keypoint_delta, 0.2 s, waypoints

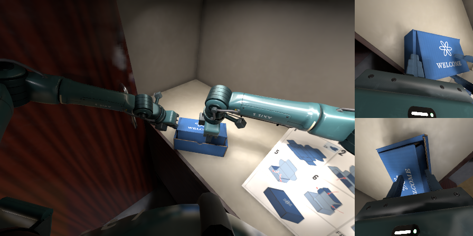R 125 417 373, 6 96 28, -20 29 -94, 56. L -9 434 425, 48 80 36, 86 -35 -38, 0. Base. Head 12 42. Camera 523, 0 67 74, 100 0 0

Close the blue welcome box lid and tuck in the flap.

R497498488501497507500502499 L501512501495504498495503497 B500500500
